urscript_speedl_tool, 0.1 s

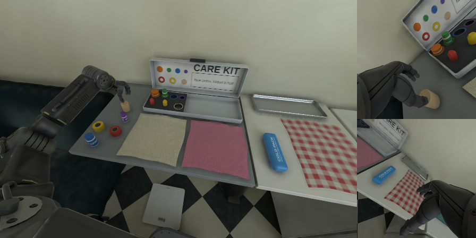R 505 291 85, 0 100 0, 28 0 96, 81, tips 13 -10 103, 18 89 104, 3 90 105, -11 90 102, -24 88 86. L -271 427 571, 2 100 8, -18 8 -98, 48, tips 12 -9 105, 20 -69 106, 5 -69 106, -8 -34 55, -18 -33 50. Base. Head 16 46. Camera 512, 0 72 69, 100 0 0

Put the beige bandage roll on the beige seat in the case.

speedl(in_tool([0.000, 0.000, 0.000, 0.00, 0.00, 0.00]), a=5) # right
rq_move(0) # right
set_thumb([0.000, 0.000, 0.000]) # right
set_index([0.000, 0.000, 0.000]) # right
set_middle([0.000, 0.000, 0.000]) # right
set_ring([0.000, 0.000, 0.000]) # right
set_little([0.000, 0.000, 0.000]) # right
speedl(in_tool([0.000, 0.000, 0.000, 0.00, 0.00, 0.00]), a=5) # left
rq_move(104) # left
set_thumb([0.000, 0.000, 0.000]) # left
set_index([0.000, 0.000, 0.000]) # left
set_middle([0.000, 0.000, 0.000]) # left
set_ring([0.000, 0.000, 0.000]) # left
set_little([0.000, 0.000, 0.000]) # left
set_base([0.000, 0.000, 0.00])
set_head([0.00, 0.00])
